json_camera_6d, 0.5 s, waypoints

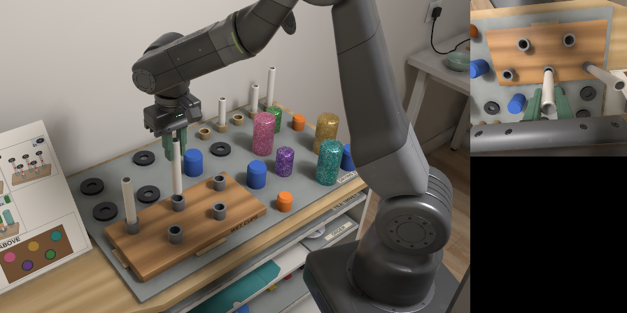R -129 -10 1047, -3 79 62, -78 37 -51, 20. Base. Camera 839, 3 -79 -62
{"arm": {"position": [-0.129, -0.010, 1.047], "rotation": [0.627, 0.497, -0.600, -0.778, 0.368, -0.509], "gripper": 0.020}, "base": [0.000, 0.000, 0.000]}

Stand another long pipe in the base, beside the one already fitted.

{"arm": {"position": [-0.130, 0.016, 1.067], "rotation": [0.628, 0.496, -0.600, -0.778, 0.369, -0.509], "gripper": 0.001}, "base": [0.000, 0.000, 0.000]}
